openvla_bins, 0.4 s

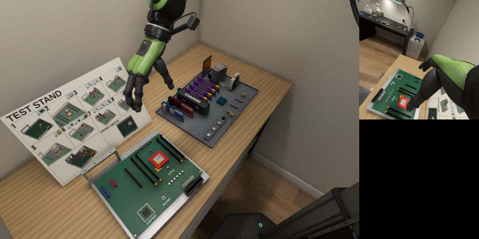R -67 -62 543, 14 76 64, -72 52 -46, 96, tips 15 -12 123, 24 105 124, 6 106 125, -10 40 66. Base. Camera 730, 0 -63 -78

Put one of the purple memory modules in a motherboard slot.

128 114 191 127 155 177 160 128 145 129 128 113 129 128 114 128 128 128 128 128 128 128
